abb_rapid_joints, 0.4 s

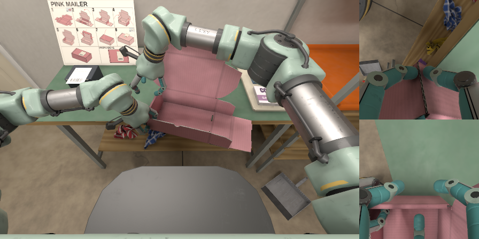R joints 91 3 -87 75 -117 85 -88, 561 130 128, 15 34 -93, 72 -68 -14, 57, tips 0 -32 146, 28 16 146, -39 23 146. L joints 74 42 -84 124 -145 95 111, 463 122 29, 27 -20 -94, 54 84 -2, 13, tips 0 15 146, 11 -4 144, -13 -9 146. Torso joints 257. Base. Head 0 52. Camera 101 1 525, 61 0 -79, 0 -100 0
T_ROB_R: MoveAbsJ [91.2,3.2,-86.6,75.0,-116.5,85.1,-87.9], vmax, fine, tool0;
T_ROB_R: g_MoveTo 57.1;
T_ROB_R: Set_thumb [0.0,-32.0,146.3];
T_ROB_R: Set_index [27.8,16.0,146.4];
T_ROB_R: Set_middle [-39.4,22.9,146.3];
T_ROB_L: MoveAbsJ [74.1,41.9,-83.5,123.9,-144.8,94.5,111.1], vmax, fine, tool0;
T_ROB_L: g_MoveTo 12.7;
T_ROB_L: Set_thumb [0.0,15.1,145.5];
T_ROB_L: Set_index [11.3,-4.5,144.1];
T_ROB_L: Set_middle [-13.4,-8.5,145.9];
Set_torso [256.9];
Set_base [0.0,0.0,0.0];
Set_head [0.0,52.0];

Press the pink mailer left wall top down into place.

T_ROB_R: MoveAbsJ [97.8,-12.0,-100.1,50.3,-109.0,103.4,-114.4], vmax, fine, tool0;
T_ROB_R: g_MoveTo 46.8;
T_ROB_R: Set_thumb [0.0,-27.3,145.8];
T_ROB_R: Set_index [22.4,13.1,145.3];
T_ROB_R: Set_middle [-30.9,17.7,146.3];
T_ROB_L: MoveAbsJ [74.0,41.7,-83.6,123.8,-144.9,94.6,111.2], vmax, fine, tool0;
T_ROB_L: g_MoveTo 0.0;
T_ROB_L: Set_thumb [1.0,8.7,142.4];
T_ROB_L: Set_index [6.2,-4.5,142.1];
T_ROB_L: Set_middle [-9.4,-0.5,141.9];
